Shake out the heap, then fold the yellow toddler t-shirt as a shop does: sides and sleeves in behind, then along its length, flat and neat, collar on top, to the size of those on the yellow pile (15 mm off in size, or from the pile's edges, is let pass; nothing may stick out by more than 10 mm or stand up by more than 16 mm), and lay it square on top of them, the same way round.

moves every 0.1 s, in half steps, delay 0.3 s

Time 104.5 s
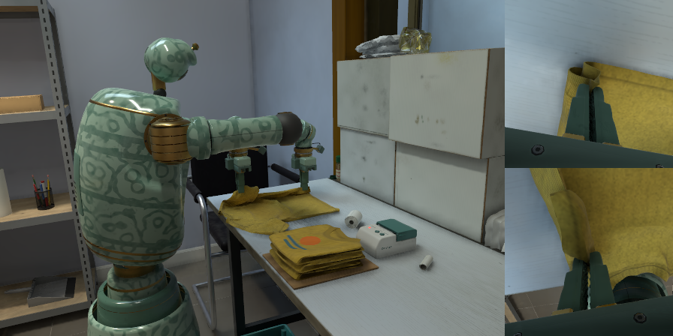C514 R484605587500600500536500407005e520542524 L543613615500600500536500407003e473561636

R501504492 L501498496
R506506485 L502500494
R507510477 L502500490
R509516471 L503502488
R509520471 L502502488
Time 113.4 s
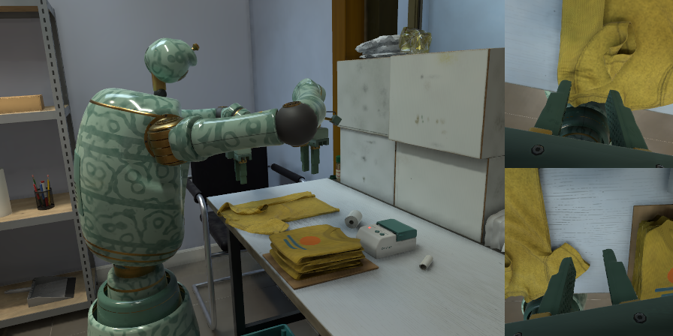C514 R537576532500600500552500414030e520530462 L485593579500600500535500406039e469546649

hold
hold
L501508503500500500491
L504520506500500500481
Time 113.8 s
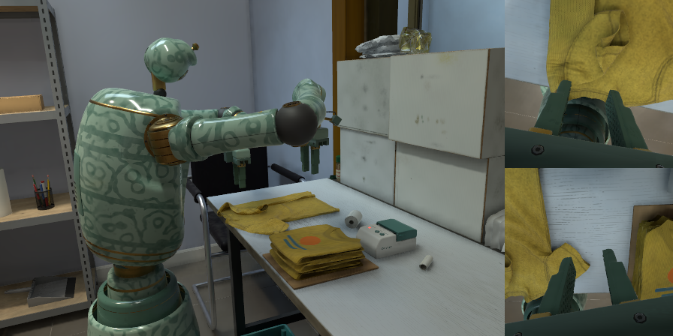C514 R537576532500600500552500414030e520530462 L485595575500600500536500407039e471547646

L508536512
L513550516500500500490
L515556517
L513558516500500500491e482558508
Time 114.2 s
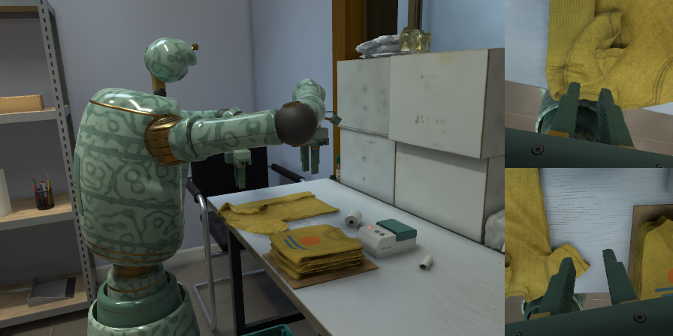C514 R537576532500600500552500414030e520530462 L485597576500600500536500407020e470549647

L510552513
L507544509
L505532504
L502526501
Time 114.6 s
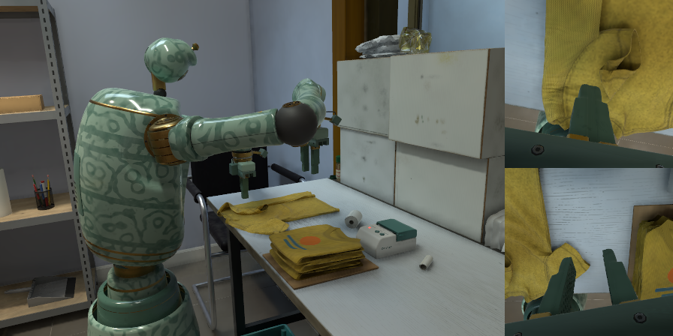C514 R537576532500600500552500414030e520531462 L488609579500600500536500407000e467559648

L501518498
L501512496
L503506493
L503502488
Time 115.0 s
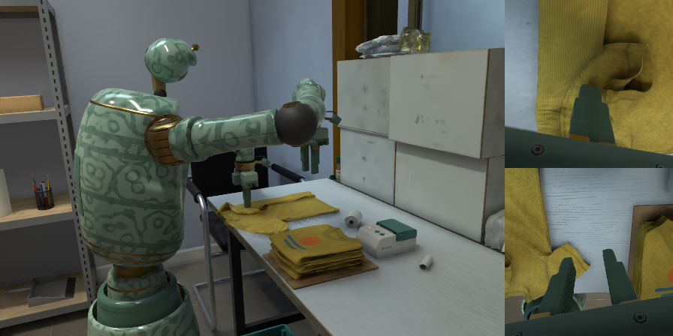C514 R537576532500600500552500414030e520531462 L490617580500600500536500407000e464566648

L503500482
L505498476
L506498474
L506500472e512508475
